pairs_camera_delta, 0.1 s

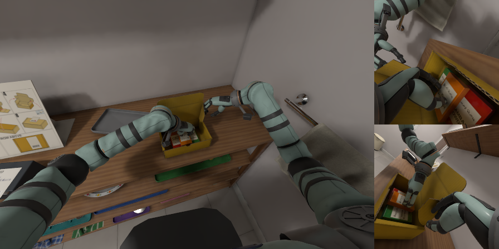R 97 -50 588, -34 51 79, -90 -41 -12, 15, tips 13 24 104, 18 54 106, 3 49 104. L -8 46 627, -8 42 90, -96 21 -18, 21, tips 11 -22 104, 17 -55 104, 3 -56 105. Base. Head -10 45. Camera 1417, 1 -65 -76

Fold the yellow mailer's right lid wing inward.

R: position x=-10 y=-1 z=-2 rotation rx=+0.7 ry=+0.6 rz=+1.2 grip=+5 thumb thumb_x=+0 thumb_y=+1 thumb_z=+0 index index_x=+1 index_y=+2 index_z=+0 middle middle_x=+1 middle_y=+8 middle_z=+2 | L: position x=-2 y=+6 z=+6 rotation rx=-0.2 ry=-0.4 rz=+0.3 grip=-20 thumb thumb_x=+3 thumb_y=-17 thumb_z=-5 index index_x=+0 index_y=+7 index_z=-2 middle middle_x=+1 middle_y=+5 middle_z=-2 | base forward=+0 left=+0 turn_left=+0.0 | head pan=+0.1 tilt=+0.0
